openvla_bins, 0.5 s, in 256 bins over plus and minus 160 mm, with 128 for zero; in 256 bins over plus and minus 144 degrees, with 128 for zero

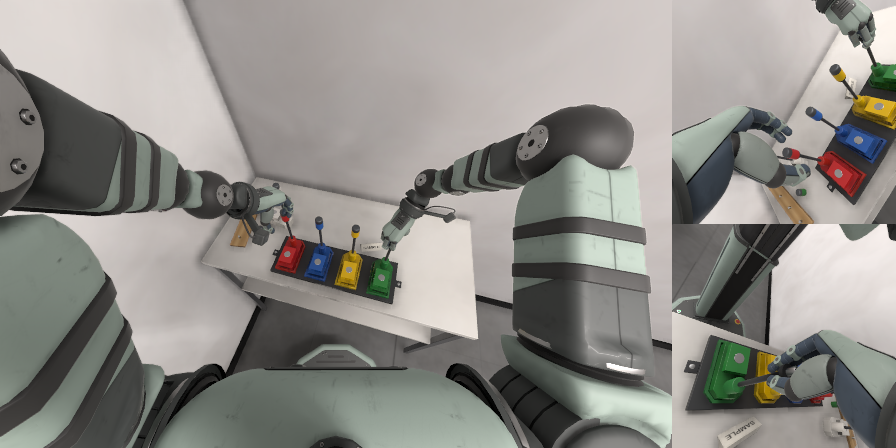R 163 62 647, 0 55 83, -74 56 -37, 1, tips 12 30 104, 20 43 106, 5 45 105, -8 35 51. L -131 -7 516, -1 56 83, -51 71 -49, 41, tips 13 -12 104, 20 -66 105, 6 -66 105, -9 -34 55. Base. Head 0 56. Camera 1556, 0 -56 -83

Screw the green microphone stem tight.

128 128 128 128 158 172 0 128 128 128 128 128 128 128 128 128 128 128 128 128 128 128 128 128 128 131 128 128 128 128 128 128 128 128 128 128 128 128 128 128 128 128 128
